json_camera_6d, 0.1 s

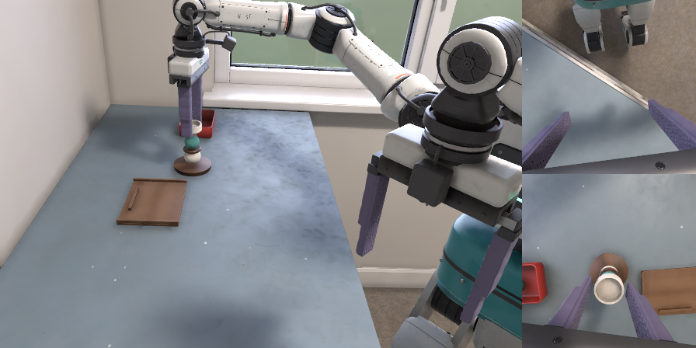R -159 -112 1036, -5 86 51, -19 50 -85, 57. L 180 118 530, -6 86 51, 68 41 -61, 128. Base. Camera 555, 6 -86 -51
{"right": {"position": [-0.159, -0.112, 1.036], "rotation": [0.980, 0.146, -0.138, -0.193, 0.495, -0.847], "gripper": 0.057}, "left": {"position": [0.180, 0.118, 0.530], "rotation": [0.731, -0.313, 0.606, 0.680, 0.409, -0.608], "gripper": 0.128}, "base": [0.000, 0.000, 0.000]}

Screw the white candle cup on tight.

{"right": {"position": [-0.159, -0.112, 1.036], "rotation": [0.980, 0.146, -0.138, -0.193, 0.495, -0.847], "gripper": 0.017}, "left": {"position": [0.180, 0.118, 0.530], "rotation": [0.731, -0.313, 0.606, 0.680, 0.409, -0.608], "gripper": 0.128}, "base": [0.000, 0.000, 0.000]}
